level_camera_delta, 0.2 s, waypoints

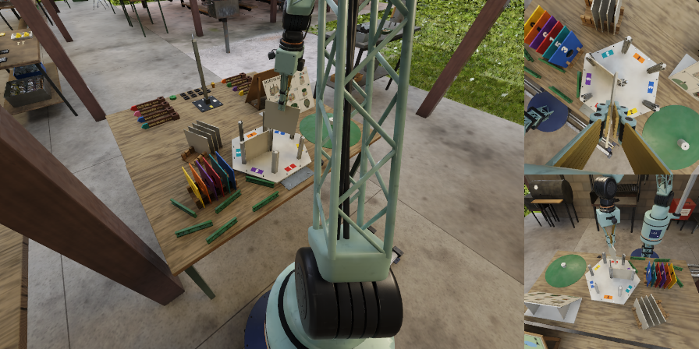R 95 486 871, -6 100 2, 39 1 92, 4. Base. Camera 848, 0 74 67, 100 0 0

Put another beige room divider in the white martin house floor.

R532512514501499499496
